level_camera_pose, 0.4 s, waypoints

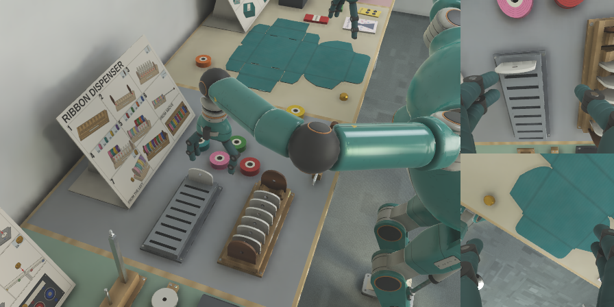R 367 767 1438, 0 100 0, -29 0 96, 126, tips 0 -75 146, 12 74 147, -12 74 147. L -50 848 877, -6 100 -1, 87 4 -49, 90, tips 0 54 145, 12 -53 147, -12 -53 146. Base. Camera 1750, 0 68 73, 100 1 0
R592692609500600500471500596126t500500500i500500500m500500500 L488712469494600499587504451090t500500500i500500500m500500500 B500500500

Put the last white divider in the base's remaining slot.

R592692609500600500471501596126 L478714473499600502597502476090m500500499
